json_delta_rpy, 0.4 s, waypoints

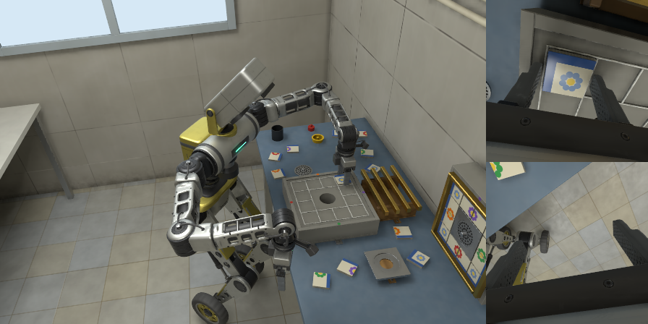R 467 -327 156, 0 0 -100, 33 -94 0, 110. L 439 236 95, 0 0 -100, 63 -78 0, 62. Base. Camera 828 -993 1161, -46 64 -61, 84 53 -8

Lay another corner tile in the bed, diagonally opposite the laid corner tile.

{"right": {"position": {"x": -0.1, "y": 0.0, "z": 0.1}}, "left": {"position": {"x": -8.7, "y": 50.3, "z": 25.3}, "rotation": {"roll": 0.0, "pitch": -0.1, "yaw": -11.1}, "grip": 0.71}}
